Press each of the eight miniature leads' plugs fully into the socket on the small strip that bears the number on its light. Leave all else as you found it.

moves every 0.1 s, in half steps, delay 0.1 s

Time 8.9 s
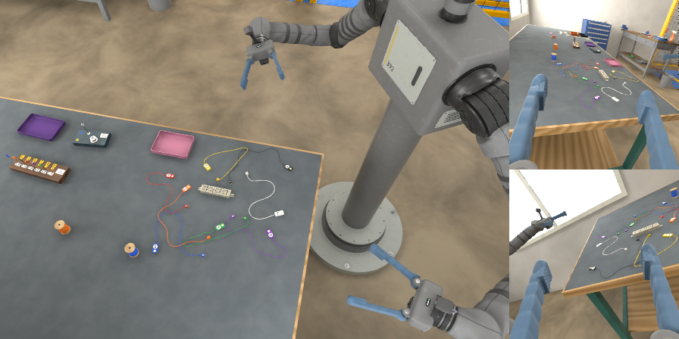C557 R504714477502507400405532500124e582728560 L559709312414507551551498586124e680710330

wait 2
R497494495498500501500
R491488487494502505500e493502496
R484478476489502507500e486504492
R477468466484504510500e481504488
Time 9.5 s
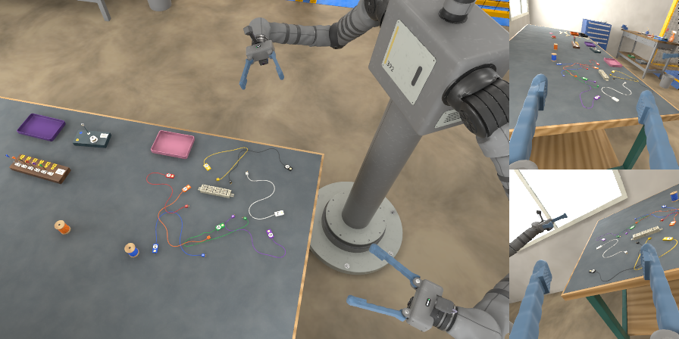C557 R502712475501504400405530500124e581729559 L559709312414507551551498586124e680710330

R472456456478504510500e474506482
R465446450475506513500e471508479
R459436444471510514500e464508472
R454428438467512513500e461508469
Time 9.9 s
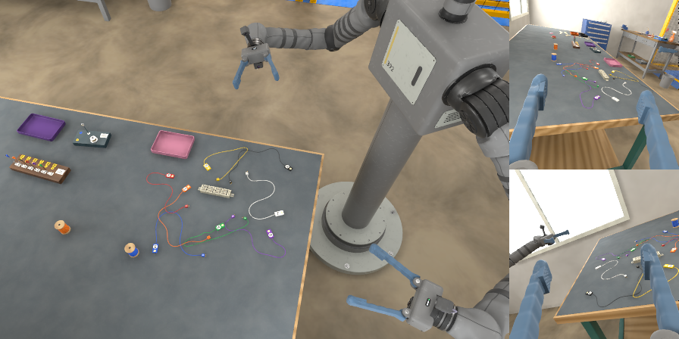C557 R496703466498489401402522499124e575729555 L559709312414507551551498586124e680710330

R450420432465514510500e457508464
R442412428464516508500e451506460
R437408424463520505500e446504456
R433410423464522502500e443500455
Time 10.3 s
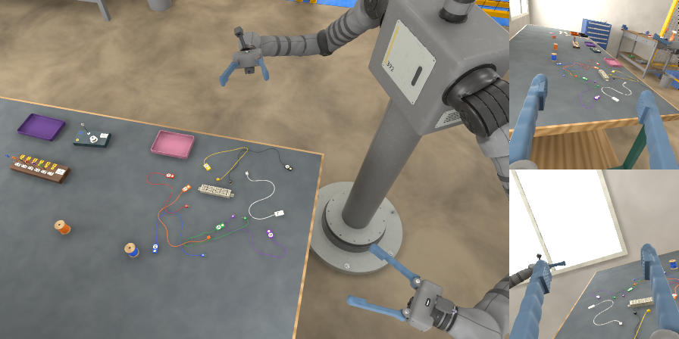C557 R486687453491467406401517504124e565730548 L559709312414507551551498586124e680710330

R430414420466522496500e439496452
R428420415469524491500e436492449
R425432408476524484500e433486446
R425446402482524478500e431480446
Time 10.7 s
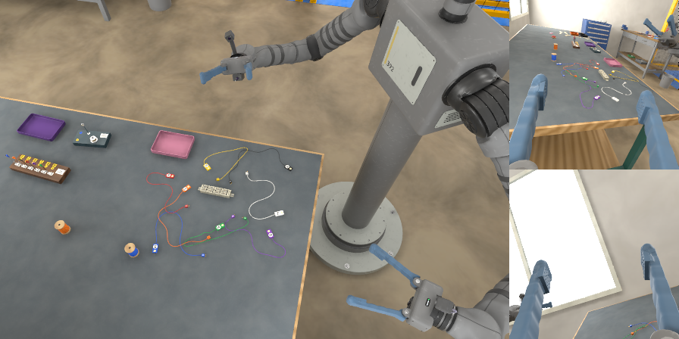C557 R473672438477450416403522513124e553728539 L559709312415507551551498586124e680710330

R430462393490522472500e429474445
R436480382500520466500e429468445
R447500373509516463500e427460444
R459518368518512462500
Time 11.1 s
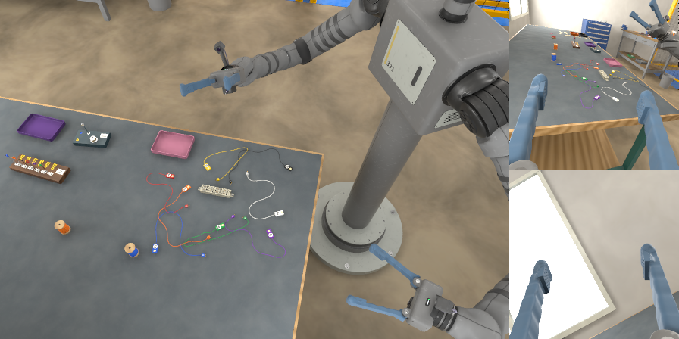C557 R461667417459454421411540523124e540723528 L559709312415507551551498586124e680710330

R476536367527508460500
R489552371533506460500e431440452
R503568380539506460500e433434452
R517582390547504462500e437430454
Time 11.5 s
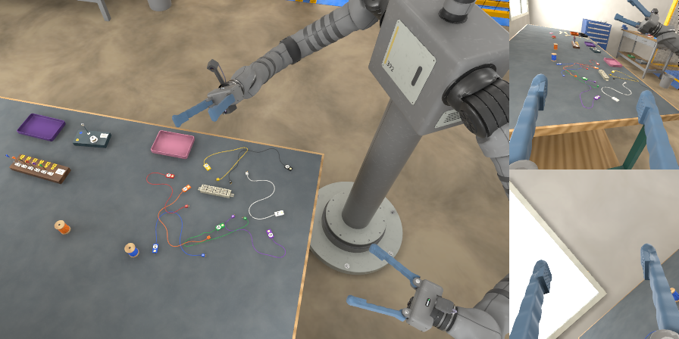C557 R458675393447480418424555535124e528713519 L559709312415507551551498586124e680710330

R526590408552504466500
R530596428555504469500
R534598450558504474500
R533596473561504479500e454416467
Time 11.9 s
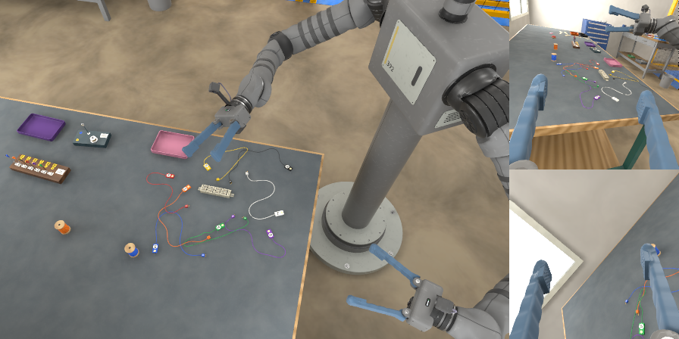C557 R463692379444517419436554555124e519701511 L559709312414507551551498586124e680710330

R531592493561504485500e457416468
R524586509560506489500e463418470
R520576525557506492500e471426472
R514564536554508495500e477432474
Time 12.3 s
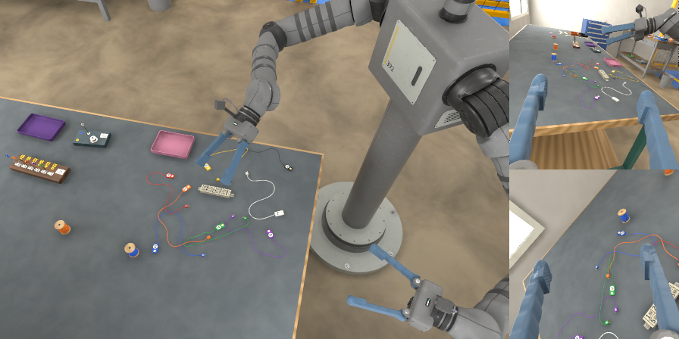C557 R468708379444549433442534574124e512688505 L559709312414507551551498586124e680710330

R510554543549508496500e482440478
R506544544544506499500e486446479
R502532542540506500500e489454482
R499524539533504502500e492460485
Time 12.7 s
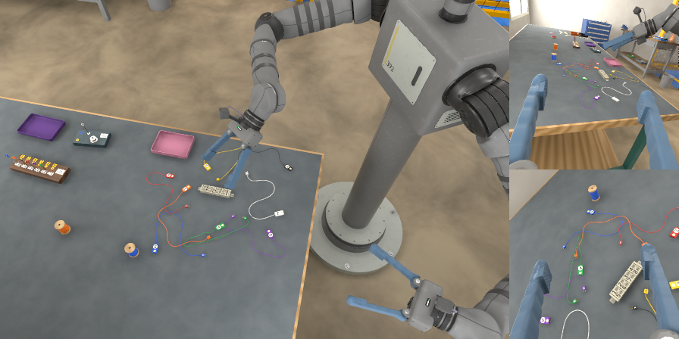C557 R469717387441565452445512583124e509678502 L559709312414507551551498586124e680710330

R498518533527504502500e493468488
R498512527519504499500
R499506516513502500500
hold
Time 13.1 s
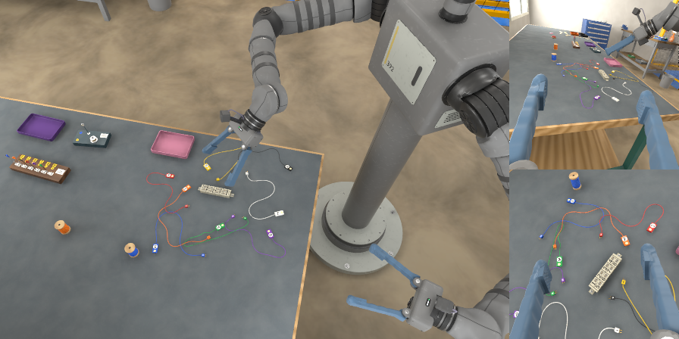C557 R469719392440570462447501585124e508674501 L559709312414507551551498586124e680710330

hold
hold
R498512508496510507460
R493528517491522516460
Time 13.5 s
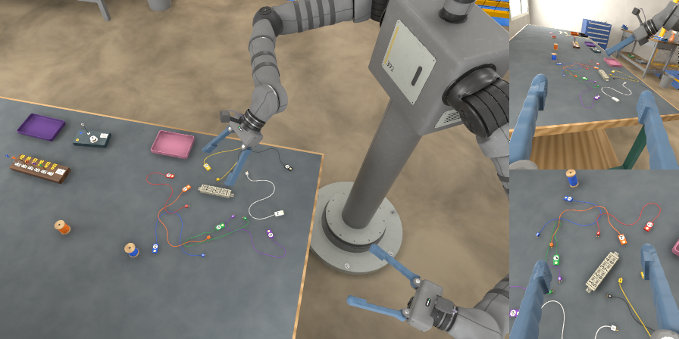C557 R469720393439570463448500586124e508674500 L559709312414507551551498586124e680710330

R489558530487534528460
R483580541486540533500
R485596543487542536460
R486598540490538534460
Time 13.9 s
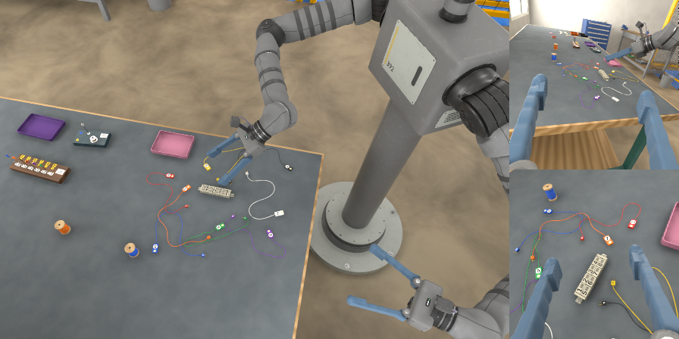C557 R466733399420555474469500595079e512688499 L559709312414507551551498586124e680710330

R492584527492526525460
R495562517497516516473
R498534508
hold
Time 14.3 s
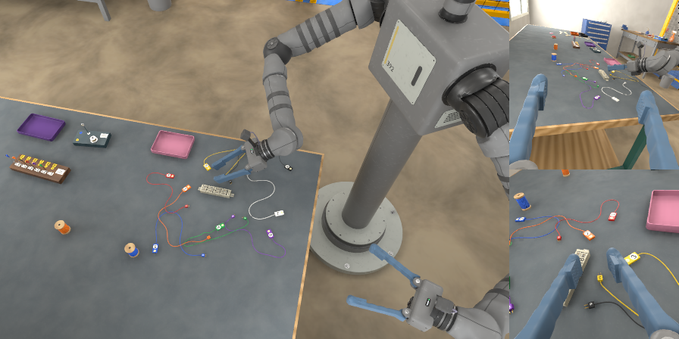C557 R465745403412544484482500598036e518699495 L559709312414507551551498586124e680710330

hold
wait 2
R500504500498500499479
R498508501
R498516501
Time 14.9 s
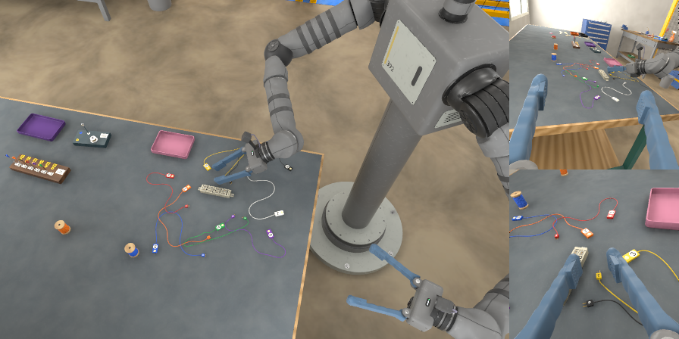C557 R465746403412544484482500598036e518699495 L559709312414507551551498586124e680710330

R497522503499500502500
R499524502
R500522500
R500520500
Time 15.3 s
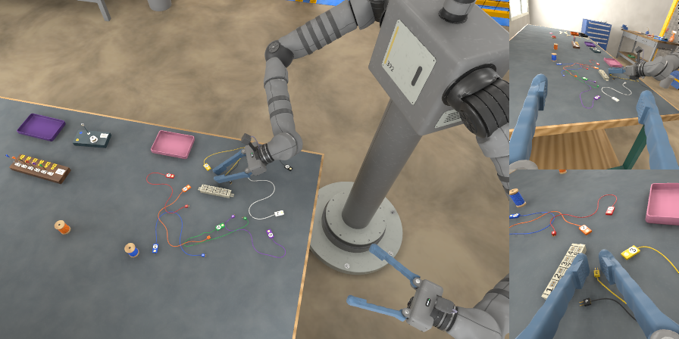C557 R464749403411543484482501598015e519701495 L559709312414507551551498586124e680710330

R500518500
R502512501
R502506501
hold
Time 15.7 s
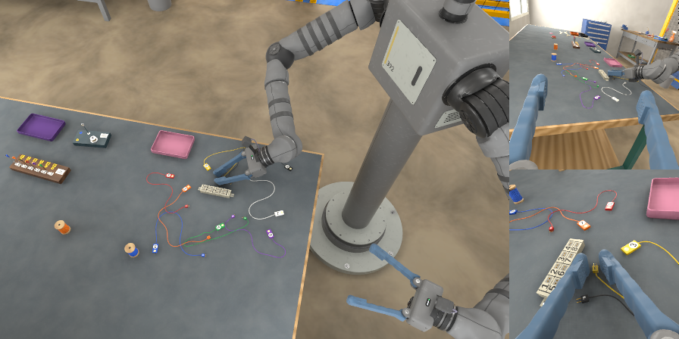C557 R464752403411543484482500598015e519701495 L559709312414507551551498586124e680710330

hold
R502506501501500498492
hold
hold
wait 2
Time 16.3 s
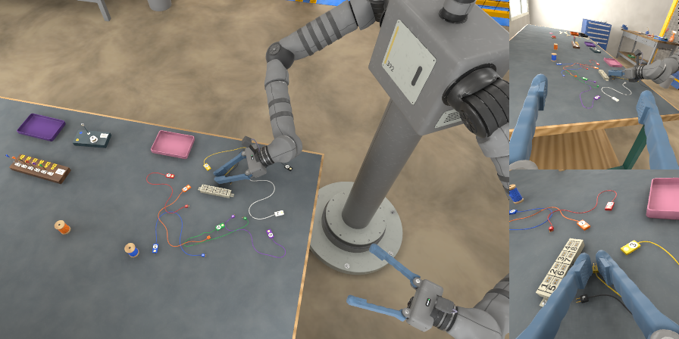C557 R464752404411543484482500598007e519701495 L559709312414507551551498586124e680710330

hold
hold
R502504499501500498496
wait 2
R501484498498498499509e493486502
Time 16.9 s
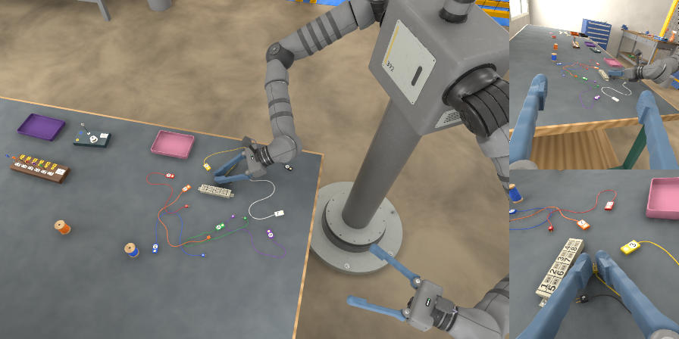C557 R464752404411543484482500598006e519701495 L559709312414507551551498586124e680710330

R501464498497498497500
R498454499485500493500
R498462499473504486500
R496472499466506481500
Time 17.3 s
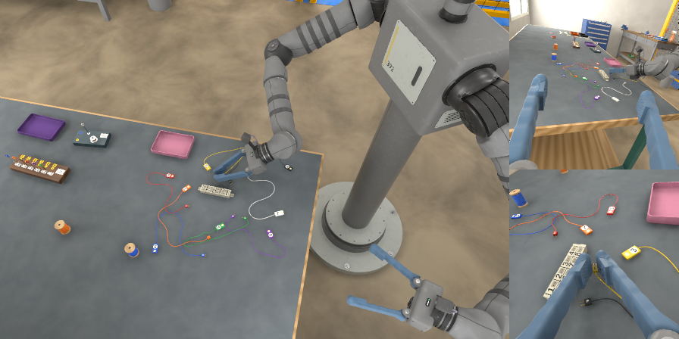C557 R465746403413545481482506598007e517698498 L559709312414507551551498586124e680710330

R499478498462506480500
R498482499463506478500
R498484499463506478500
R499488498463506476500
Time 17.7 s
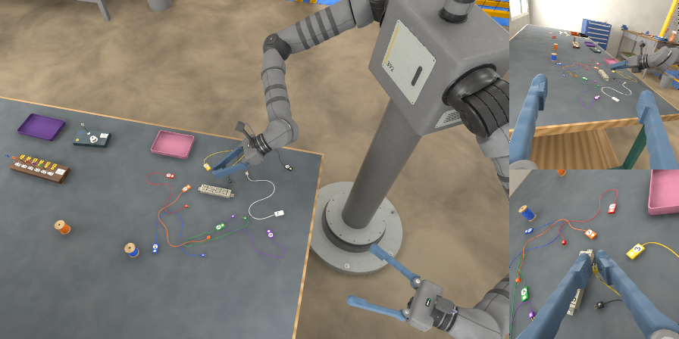C557 R464742403418551473488530595007e516698504 L559709312414507551551498586124e680710330

R499490498464508474500
R499492498466508473500
R499492498466508473500e499494525
R499494498469510472500
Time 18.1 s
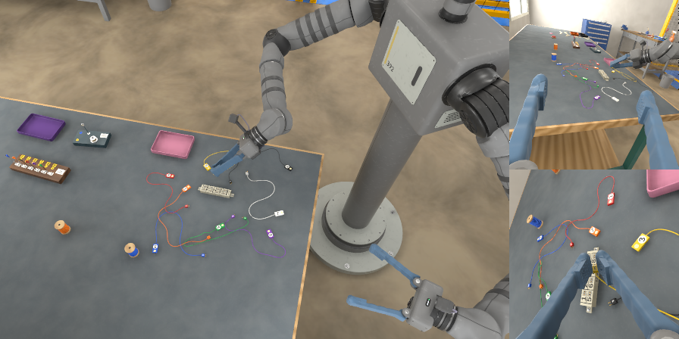C557 R464740403425557465500552586007e517698509 L559709312414507551551498586124e680710330

R499494498469510472500
R499496498469512470500
R498498499472512468500
R499496498472514468500
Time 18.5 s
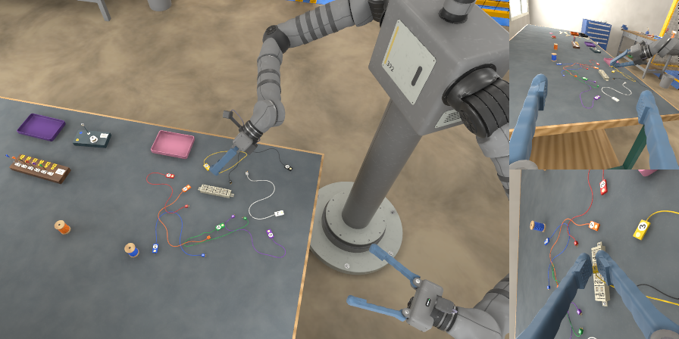C557 R464739402434562459516566573007e517697513 L559709312414507551551498586124e680710330

R499496498474514467500
R499498498476516468500
R499500498477516466500
R499500496479518466500
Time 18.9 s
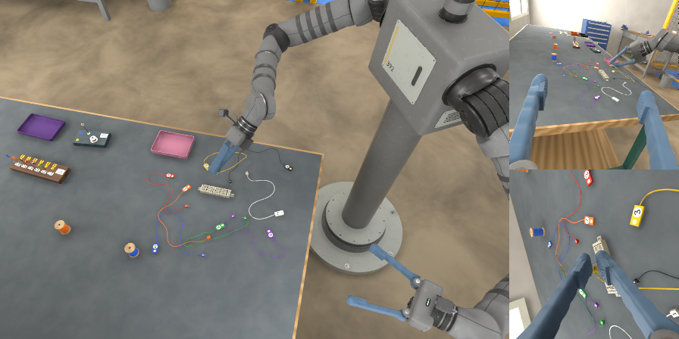C557 R463739402443568454537571560007e517697514 L559709312414507551551498586124e680710330

R499500498479518466500
R499500496481518465500
R499502496483520466500
R499500496486520464500
